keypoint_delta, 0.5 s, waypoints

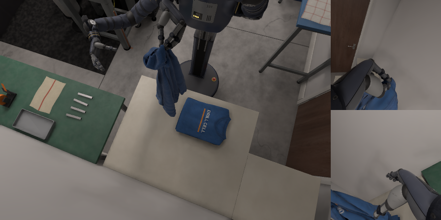R -353 826 501, 84 9 -53, -53 0 -85, 96, tips 15 -12 123, 21 106 124, 4 106 125, -13 107 122, -28 104 102. L -40 534 364, -39 42 -82, -91 0 43, 0, tips 13 -34 122, 21 -47 124, 9 -50 127, -13 -48 122, -27 -49 109. Base. Camera 2196, -7 96 26, 100 8 0

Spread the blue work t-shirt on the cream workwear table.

R504493497491524501516520520t500509501i500490501m500487500r500486500l500491505 L499502489502496498502496498t506472488i497518491m496513493r500501500l500499500 B500500500
